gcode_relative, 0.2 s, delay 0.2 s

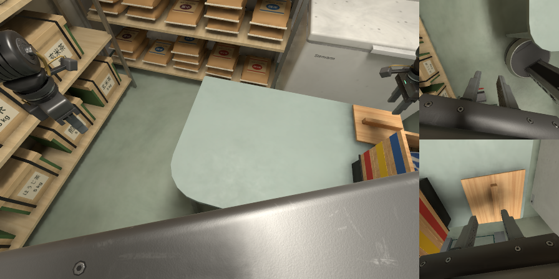R 425 -726 160, -9 -20 -98, 93 -36 -1, 46. L 460 280 261, 0 -1 -100, -76 -64 0, 31. Camera 115 -12 688, 48 -9 -87, -18 -98 0

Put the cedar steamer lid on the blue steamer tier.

T1 G91 G1 X-0.8 Y-14.7 Z-10.4 A-0.5 B-0.1 C-1.0 S45.9
